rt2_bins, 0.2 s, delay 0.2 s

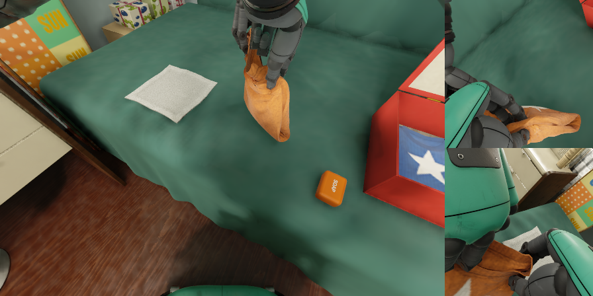R 665 -65 253, 0 1 -100, 0 100 1, 0, tips 17 44 122, 25 58 125, 7 56 124, -10 43 56, -22 42 51. L 555 -86 255, 0 1 -100, -89 45 0, 1, tips 16 -41 122, 22 -59 125, 3 -55 124, -10 -43 56, -22 -42 51. Base. Head 0 27. Camera 295 0 435, 56 0 -83, 0 -100 0

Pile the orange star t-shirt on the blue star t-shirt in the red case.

0 127 127 130 128 128 119 255 128 128 128 128 128 128 128 128 128 128 128 128 128 128 128 126 133 130 128 128 121 255 128 128 128 128 128 128 128 128 128 128 128 128 128 128 128 128 128 128 128 128
